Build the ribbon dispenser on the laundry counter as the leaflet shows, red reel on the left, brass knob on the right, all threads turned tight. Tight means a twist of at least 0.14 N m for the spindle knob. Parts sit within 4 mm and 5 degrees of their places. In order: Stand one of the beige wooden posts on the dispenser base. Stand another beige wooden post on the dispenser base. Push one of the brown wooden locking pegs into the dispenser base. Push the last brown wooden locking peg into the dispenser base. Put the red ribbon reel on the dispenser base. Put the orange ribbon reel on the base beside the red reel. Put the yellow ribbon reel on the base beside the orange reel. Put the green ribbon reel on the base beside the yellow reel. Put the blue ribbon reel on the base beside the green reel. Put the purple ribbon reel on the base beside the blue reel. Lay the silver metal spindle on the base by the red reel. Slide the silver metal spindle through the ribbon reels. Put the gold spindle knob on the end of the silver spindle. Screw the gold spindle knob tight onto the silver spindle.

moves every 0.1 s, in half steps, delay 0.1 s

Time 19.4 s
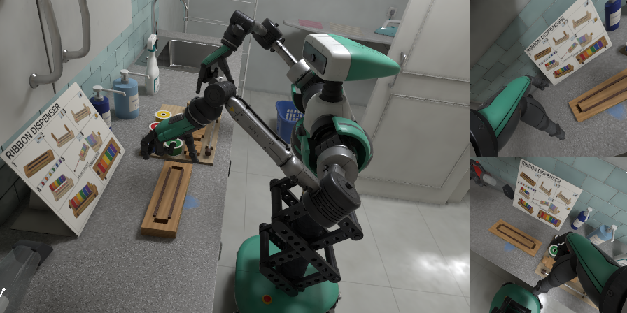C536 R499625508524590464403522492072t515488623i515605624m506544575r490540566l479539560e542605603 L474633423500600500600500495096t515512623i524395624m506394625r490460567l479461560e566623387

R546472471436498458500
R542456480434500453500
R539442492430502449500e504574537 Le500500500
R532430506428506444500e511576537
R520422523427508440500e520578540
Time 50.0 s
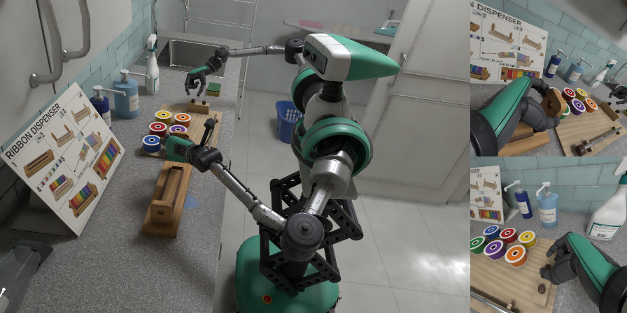C536 R473677602497576435400500505016t515525624i515568625m506544574r490540566l478539560e581628636 L471670489500547588599509495054t515487624i523417626m506418625r490457556l478458551e560659390

L497534491
L499518497
R502500501 L502508501501500498500t502473495i499513499m500513497
hold
L502500501500500500500t502474495i499512499m499512497
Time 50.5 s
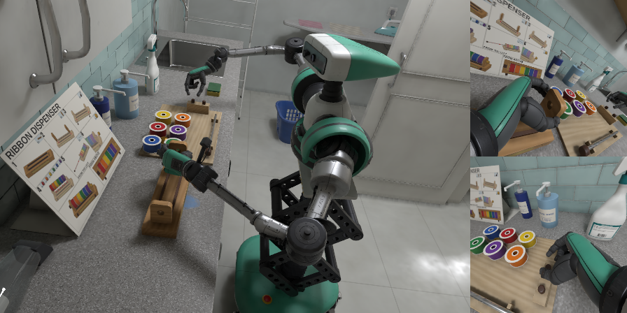C536 R473677602497576435400500505016t515525624i515568625m506544574r490540566l478539560e581628636 L470676487500538593600509496054t515487624i523417625m507418625r490457556l478458551e562662390

Lt502475496
hold
hold
L499504502501498504500t502473495
L499508502500498506500t502471494i500513499m500513497
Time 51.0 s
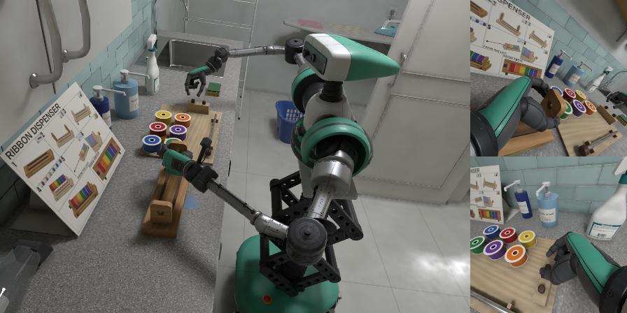C536 R473677602497576435400500505016t515525624i515568625m506544574r490540566l478539560e581628636 L471676487500537593599510497055t515487625i523417625m506419625r490457556l478458551e562662390

Lt503469493i500515498m500514497
L500502500t503467493m500515497
hold
Lt503469493
Lt503470494i499514499m500514497
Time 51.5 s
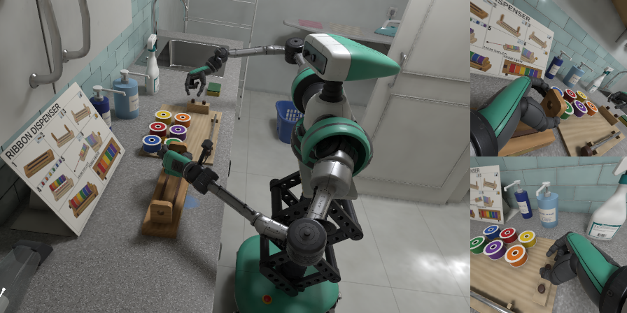C536 R473677602497576435400500505016t515525624i515568625m506544574r490540566l478539560e581628636 L470678487498538593599512497054t515487625i524417625m506418625r490457556l478458551e563663390

Lt502472494i499513499m500513497
Lt502473495
Lt502474495i499512499m499512498
Lt502475495
L501502498
L501504498499500502500
L500508500t502473495i499513499m500513497
L500508500t503472494
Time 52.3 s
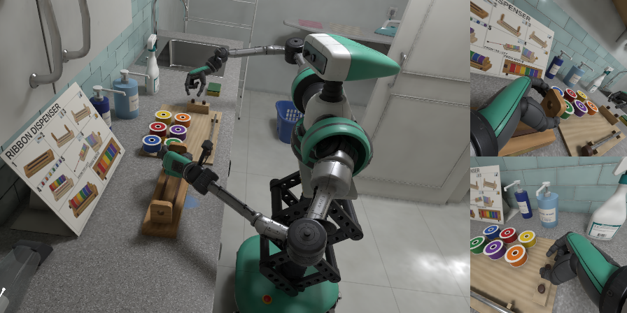C536 R473677602497576435400500505016t515525624i515568625m506544574r490540566l478539560e581628636 L470678487498538593599512497055t515487624i523416625m506418625r490457556l478458551e563663390

L500508500
L500506500
L502504501
Lt501473495
hold
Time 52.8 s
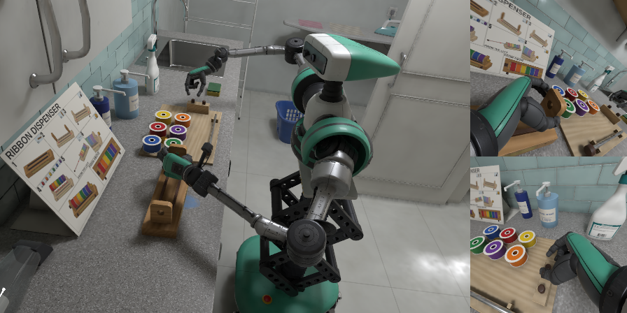C536 R473677602497576435400500505016t515525624i515568625m506544574r490540566l478539560e581628636 L470680487498538593599513497054t516487624i523416625m506418625r490457556l478458551e563664390

hold
hold
L500506500t501475496
L500516500
L500522500
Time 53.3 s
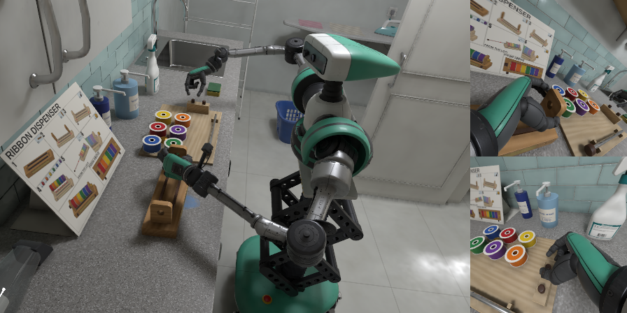C536 R473677602497576435400500505016t515525624i515568625m506544574r490540566l478539560e581628636 L470681487498538593599513497055t515487625i523417625m506418625r490457556l478458551e563664391

L502524501497500501500t502473495i499512499
L500520500t502470494i499513499m500513497
L500512500t503468493i499515499m500515497
L500506500t503467492i499516498
Lt502467492
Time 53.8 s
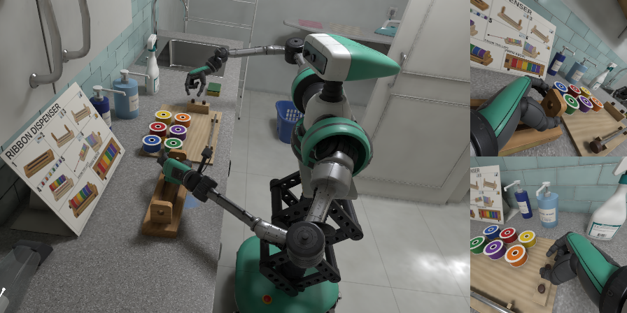C536 R473677602497576435400500505016t515525624i515568625m506544574r490540566l478539560e581628636 L470686487497539592599513497054t516487625i523416625m507418625r490457556l478458551e563667391

hold
Lt500469493i499516498
Lt500471494i499515499m499515497
Lt500473495i499514499m499514497
Lt500475495i499513499m499513497
Lt499476496m500512498
Lt499477496i499512499
R499506502 Lt499476496
R499512502 Lt499475495i499513499
R499520502 Lt500471494i499515499m499514497
R501524503 Lt500469493i499516498m499516496
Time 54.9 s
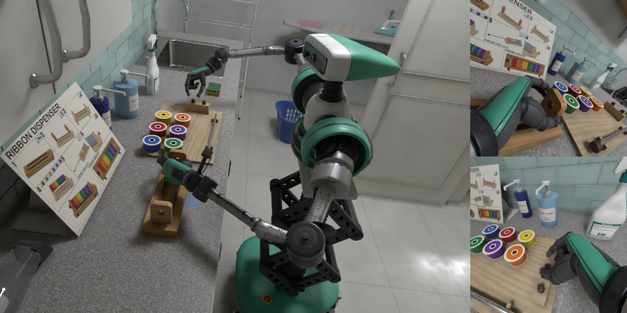C536 R473679602497575435400500505016t515525624i515568625m506544574r490540566l478539560e581628636 L471686487497539592599513497055t517487625i524416625m507418625r490457556l478458551e563667391

R501526503 Lt500467492i499517498
R500524500
R498518499 Lt500468492
R498512499
Lt499471494i499515499m500515497
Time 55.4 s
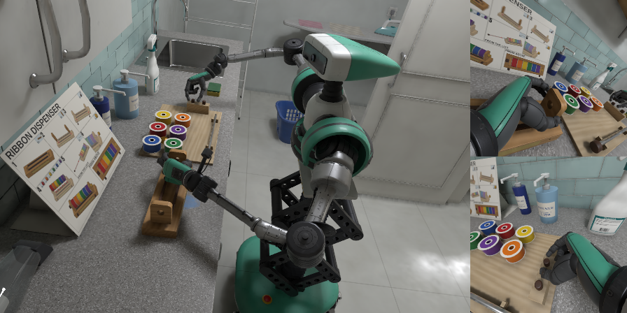C536 R473685602497576435400500505016t515525624i515568625m506544574r490540566l478539560e580629636 L471686487497539592599513497054t517487624i524416625m506418625r490457556l478458551e563667391

Lt499472495m500514497
Lt499474495i499513499m500513497
Lt499476496
Rt500503500i500498500 Lt498477496i499512499m500511498
Rt500508500i500492500 Lt498476496m500512498
Rt500505500i500495500 Lt499473495i499513499m499513498
Rt501506499i501494499m500500499r500500499l501500499 Lt499470494i499515499m499515497
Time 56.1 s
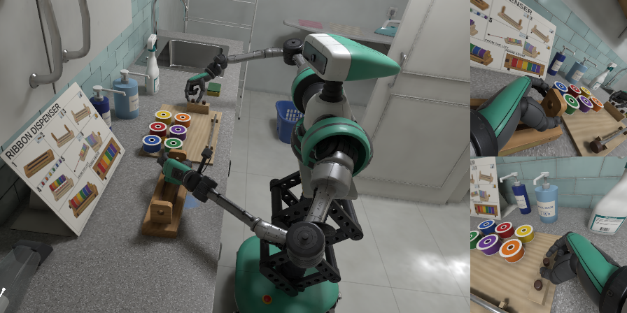C536 R473685602497576435400500505012t515527624i515566625m506543574r490540566l478539560e580629636 L470686487497539592599513497055t516487624i524416625m507418625r490457556l478458551e563667391

Rt500500501i500498500m500500501r500501500l501500500 Lt499468493i499516498m499516496
Rt500503500i500496500r500500501
Rm500500501r500500501
Rt500502500i500499500 Lt499469493
Rt500508498i501493498m500500498r500500498l500500499
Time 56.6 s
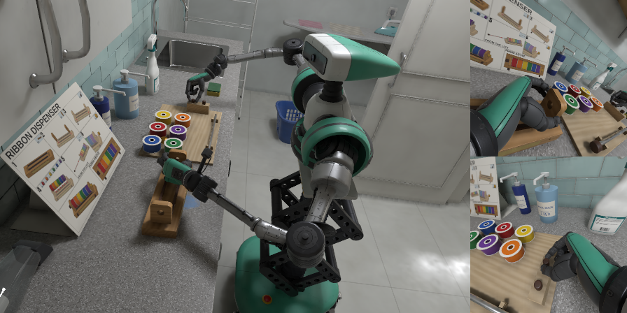C536 R473685602497576435400500505005t515532624i516560625m506543575r490540566l479539560e580629636 L470686487497539592599513497054t516487625i524416625m506418625r490457556l478458551e563667391

Rt501515495i502487495m500500497r500500497l500500497 Lt499470494i499515499m500515497
Rt502516494i503485494m500500497
Rt502516495i503484494m500500497r500500497
Rm500500497r500500497l501500498 Lt499472494i499514498m500514497
Rt502516495m500500497l501501498
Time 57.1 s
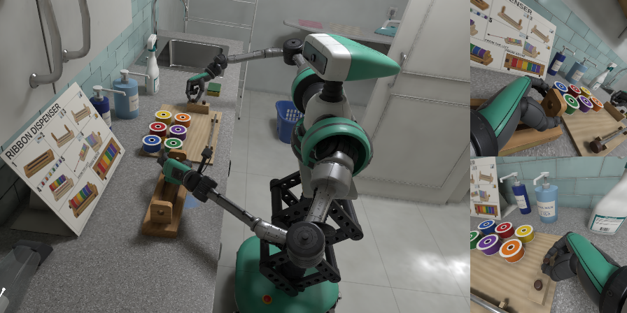C536 R473685602497576435400500505002t515534624i516559625m506544572r490540563l479539557e580629636 L470686487497539592599513497054t516487625i524416626m507418625r490457556l478458551e563667391

Ri502484494m500500497r500500497l501501498 Lt498473495m499513497
R500498500t502517494i502483493m500500497r500500497l500500498 Li499513499
R500488500m500500497l500500498
R500476500m500500497r500501497l500500498
R500462500
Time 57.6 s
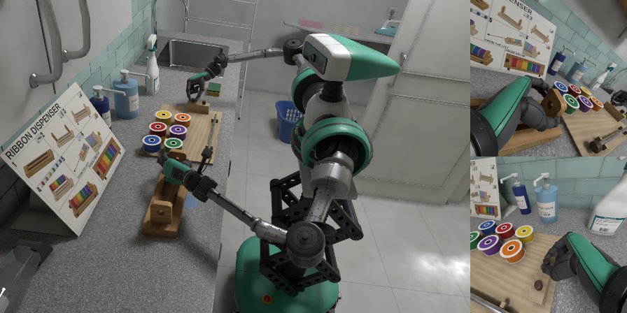C536 R473684602497576435400500505002t515534624i516559625m506544567r490540559l479540553e580629636 L470686487498539592599513497055t516487625i524416625m506418625r490457556l478458551e563667391

R501452498m500500497l500501498 Lt499472494i499514499m500514497
R501450498
R500458500m500501498r499501499
R500474500 Lt499470494i499515499m500515497
hold
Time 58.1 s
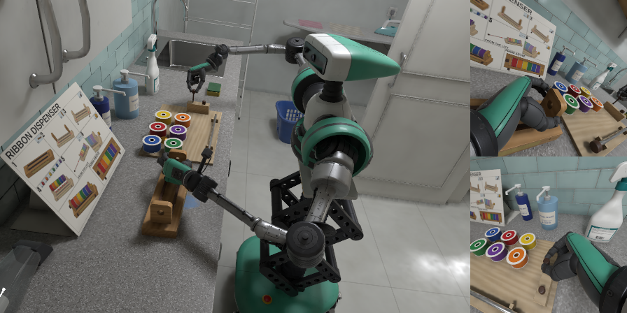C536 R473673602497576435400500505002t515534624i516559625m507545563r490541557l479541551e582627636 L471686487497539592599513497054t516487624i524416625m507418625r490457556l478458551e563667391

Rr500502499l500501500
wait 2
Lt498471494m499514497
R500482500
R500450500
R500424500
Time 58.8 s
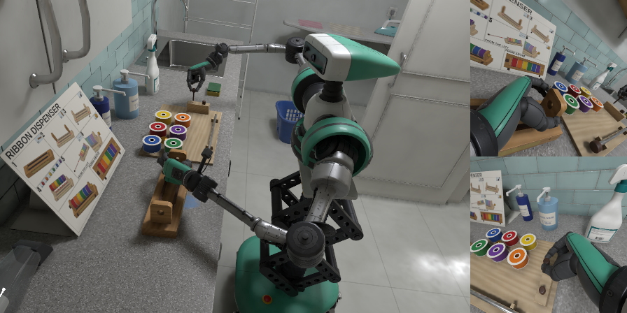C536 R473671602497576435400500505002t515534624i516559625m507545563r490543556l478542551e582627636 L471686487498539592599513497054t516487625i524416625m507418625r490457556l478458551e563667391

R500416500
R500434500
R500468500 L500502500
R500492500
hold
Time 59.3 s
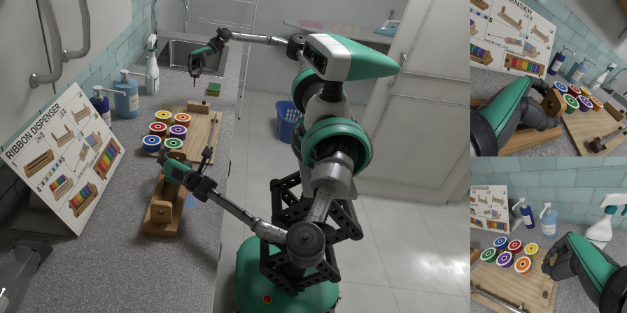C536 R473655602497576435400500505002t515534624i516559625m507545563r490543556l478542551e583623635 L471686487497539592599513497054t516487625i524416625m506418625r490457556l478458551e563667391

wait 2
R500500500
R504502501501500503500
R507502504503500503500e510498501
R509502505505500504500
R509502503505500504500
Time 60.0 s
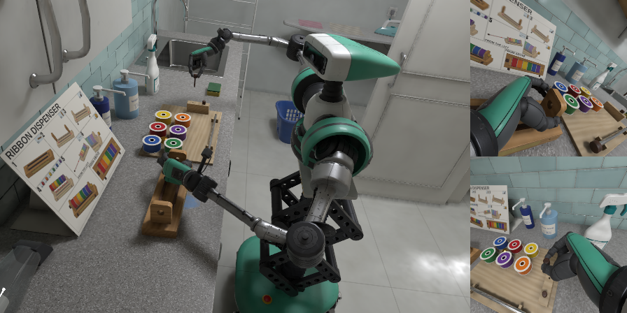C536 R474656603496576435400499505002t515534624i516559625m507545563r490543556l478542551e584624636 L471686487498539592599513497054t516487625i524416625m506418625r490457556l478458551e563667391

R511506504505500504500e518508504
R513506504507500504500e518508504
R515506501509500505500e520514504
R515508499509498505500e520518504
R514508496508498507500e518516504
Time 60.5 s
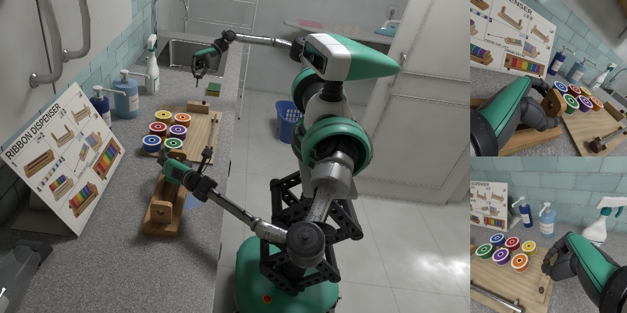C536 R477657604493580440400494505002t515534624i516559625m507545563r490543556l478542551e588626637 L471686487498539592599513497054t516487625i524416625m506418625r490457556l478458551e563667391

R513506494508498507500e518518504
R511506491509498505500e514512503 Lt499472494i499514498
R511508487511496506500e515502501
R513512473515492511500e517492499
R517514455520488517500e517498499
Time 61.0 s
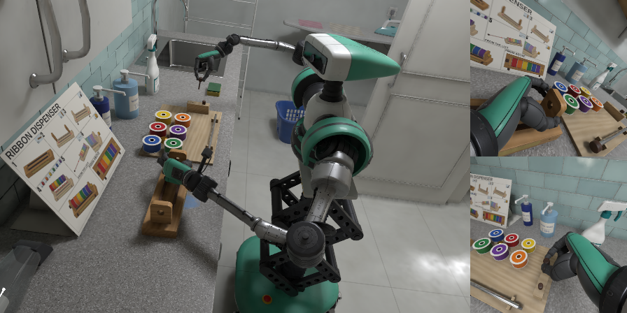C536 R480659602489584446401488502002t515534624i516559625m507545563r490543556l478542551e593629637 L471686487497539592599513497054t516487625i524416625m506418625r490457556l478458551e563667391

R515508442521486518500e512514502
R511506441518484515500e499532504
R507500441515484513500e492532504 Lt499474495
R505496441513484513500t503518494e488530504
R506494439510484514500e484526503
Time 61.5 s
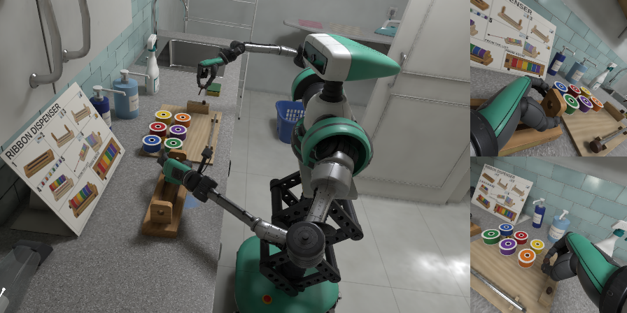C536 R483661589483589459404475486002t515534624i516559625m507545563r490543556l478542551e595633638 L471686487498539592599513497054t516487624i524416625m506418625r490457556l478458551e563667391

R506492439510484514500
R507492441509484511500
R506490443509484511500e480516502
R508490446507486511500e479512499
R511488449505486510500e481506500
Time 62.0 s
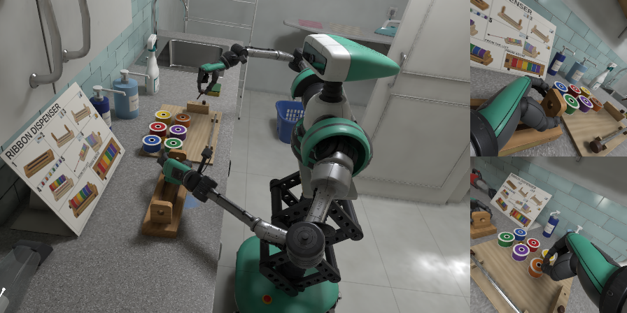C536 R485660573478591464411466470002t516534624i516559625m507545563r490543556l478542551e590639638 L470686487498539592599513497054t516487625i524416625m506418625r490457556l478458551e563667391

R511492453506488508500e485498499 Le498502499
R509490461506490508500
R508490465504490508500
R508492471503492505500
R504496480501494503500
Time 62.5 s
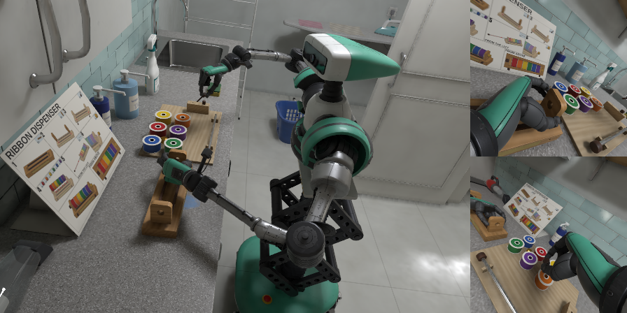C536 R487657562474591467417461459002t516534624i516559625m507545563r490543556l478542551e586640638 L470686487498539592599513497054t516487625i524416625m506418625r490457556l478458551e563667391

R504496489501496503500
R502498494
hold
hold
R499500497
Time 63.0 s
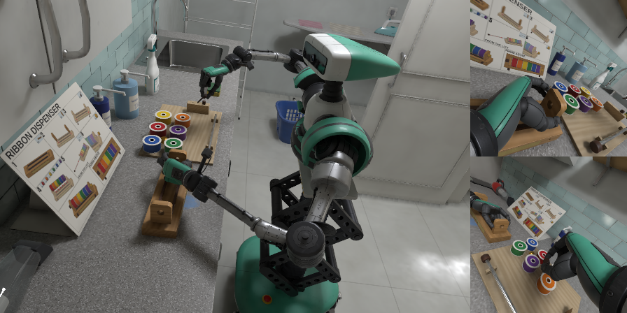C536 R488656559473590467419460457002t516534624i516559625m507545563r490543556l478542551e585640637 L471686487497539592599513497054t516487625i524416625m506418625r490457556l478458551e563667391

R503502486505496504500
R504506470509492509500
R504512449513486517500
R503518434518482521500
R499522426521480524500
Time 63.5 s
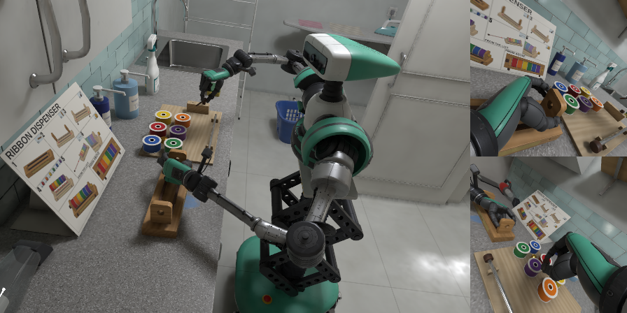C536 R488658552468590471426457448002t516534624i516559625m507545563r490543556l478542551e582641637 L471686487497539592599513497054t516487625i524416625m506418625r490457556l478458551e563667391

R498524425521480524500
R497528427521480524500
R499530428521480526500
R503532427521480526500
R510532427521480524500
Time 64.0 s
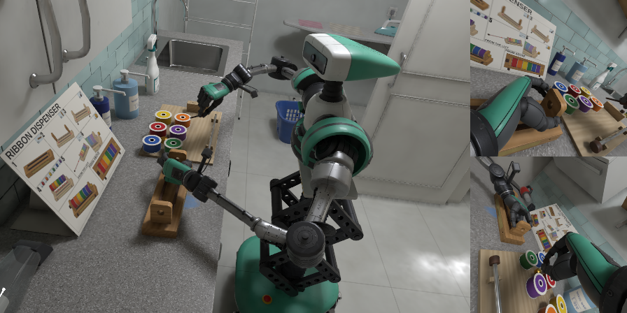C536 R488665533452586482447455428002t516534624i516559625m507545563r490543556l478542551e567649632 L471686487498539592599513497054t516487625i524416625m506418625r490457556l478458551e563667391

R516536427521480524500e453526471
R522538429521480526500
R528538429521480526500
R534542429521480524500
R541544429521480524500
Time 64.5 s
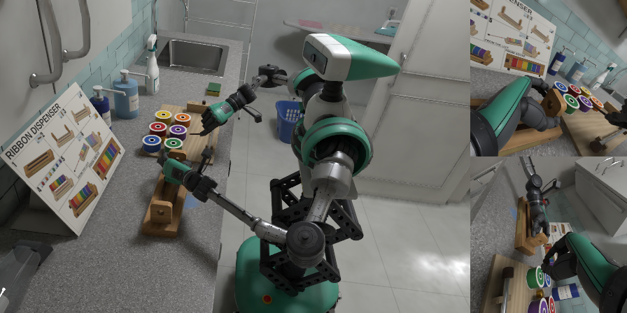C536 R492675515437576487471462412002t516534624i516559625m507545563r490543556l478542551e555657624 L471686487497539592599513497054t516487625i524416625m506418625r490457556l478458551e563667391

R542546430520480523500
R542550430520480523500
R541554429518482521500
R530560430514488515500
R515564436508492509500e479546442
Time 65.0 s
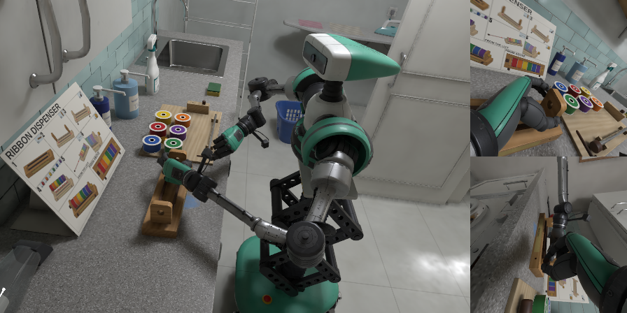C536 R502687496424564488493474404002t516534624i516559625m507545563r490543556l478542551e546669611 L471686487497539592599513497054t516487625i524416625m506418625r490457556l478458551e563667391

R499554451e487532458
R489540471
R487520489 Lt497474495i499513499
R492508497
R496502501
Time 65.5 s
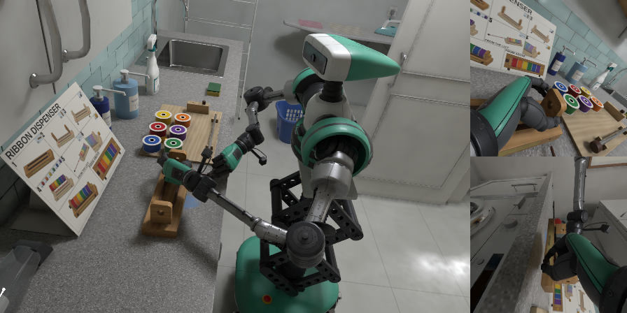C536 R501698487423563488496476403002t516534624i516559625m507545563r490543556l478542551e543677601 L471686487498539592599513497054t516487625i524416625m506418625r490457556l478458551e563667391

R497500501
hold
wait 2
R498500499
R496500501
R493500502 Lt498473495i499514499
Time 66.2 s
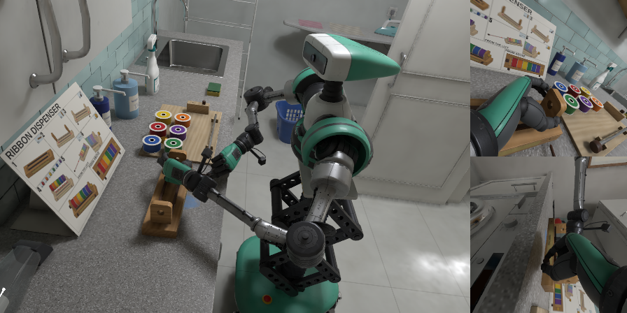C536 R501698487423563488496476403002t516534624i516559625m507545563r490543556l478542551e543676602 L471686487498539592599513497054t516487625i524416625m506418625r490457556l478458551e563667391

R491500501
R491500501
R491500501
R489500501 Lt498471494m500514496
R489498501
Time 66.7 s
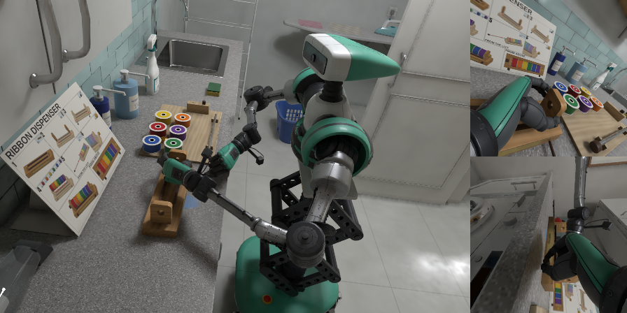C536 R499698488423563488496476403002t516534624i516559625m507545563r490543556l478542551e543676602 L471686487498539592599513497055t516487625i524416625m506418625r490457556l478458551e563667391

R492498499
hold
R497500501
hold
hold
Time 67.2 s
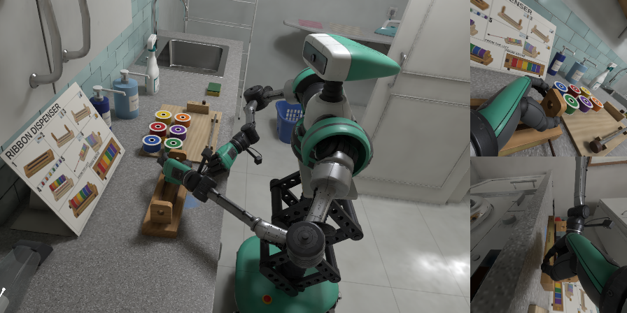C536 R497698488423563488496476403002t516534624i516559625m507545563r490543556l478542551e543675602 L471686487498539592599513497054t516487625i524416625m507418625r490457556l478458551e563667391

hold
R496500499
R492500499
R485498501
R480498502
R478498501
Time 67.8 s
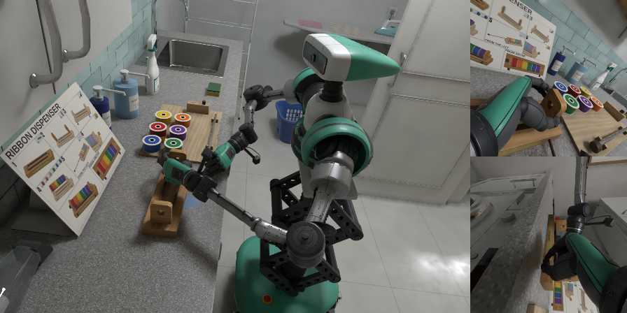C536 R495698488423563488496476403002t516534624i516559625m507545563r490543556l478542551e542675602 L471686487498539592599513497054t516487625i524416625m507418625r490457556l478458551e563667391

R477500501
R477500501
R478500501 Lt499470494i499515499m500515497
R480498502
R483500501
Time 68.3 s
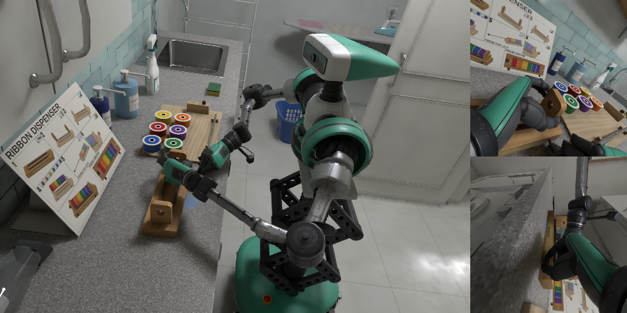C536 R489698488423563488496476403002t516534624i516559625m507545563r490543556l478542551e541673601 L471686487498539592599513497054t516487625i524416625m507418625r490457556l478458551e563667391

R487500500
R494500500
Rt501517494
hold
hold
Rt500509497i501491497 Lt499485498i499507499m500508498
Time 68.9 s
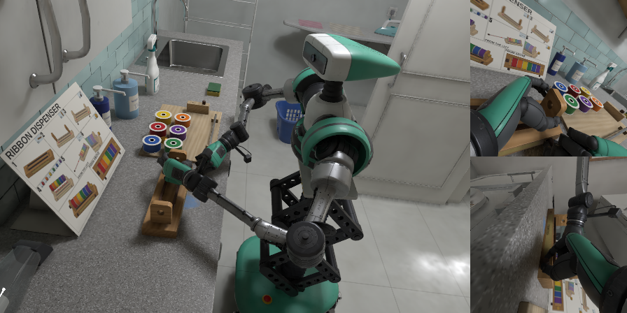C536 R487697488423563488496476403002t516534624i516559625m507545563r490543556l478542551e541673601 L471686487498539592599513497054t516487625i524416625m507418625r490457556l478458551e563667391

Rt501500500i500499500 Lt499500500i500501500m500501500
Rt500499500i500501500 Lt500501500i500499500m500499500
Rt500498500i500502500 Lt500501500i500498500m500498500
Rt500499500i500503500 Lt500501500i500498500m500498500
Rt500498500i500503500 Lt499502500i500498500m500497500
Rt499490500i499510500m500499504r500498503l501498502 Lt499510499i500492500m500492500r500502504l500501501
